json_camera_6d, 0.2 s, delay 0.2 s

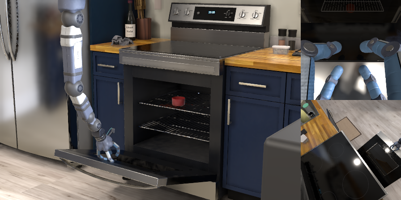R -221 318 2770, 31 74 60, 20 57 -80, 49, tips 0 -32 147, 32 0 147, -1 33 147, -33 1 146. Base. Camera 1342, 0 -97 -23
{"arm": {"position": [-0.221, 0.318, 2.770], "rotation": [0.930, -0.368, -0.025, 0.203, 0.566, -0.799], "gripper": 0.049, "thumb": [0.000, -0.032, 0.147], "index": [0.032, 0.000, 0.147], "middle": [-0.001, 0.033, 0.147], "ring": [-0.033, 0.001, 0.146]}, "base": [0.000, 0.000, 0.000]}

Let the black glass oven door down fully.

{"arm": {"position": [-0.222, 0.332, 2.770], "rotation": [0.933, -0.359, -0.018, 0.199, 0.558, -0.806], "gripper": 0.048, "thumb": [0.000, -0.032, 0.146], "index": [0.032, 0.000, 0.147], "middle": [0.000, 0.032, 0.147], "ring": [-0.033, 0.001, 0.147]}, "base": [0.000, 0.000, 0.000]}
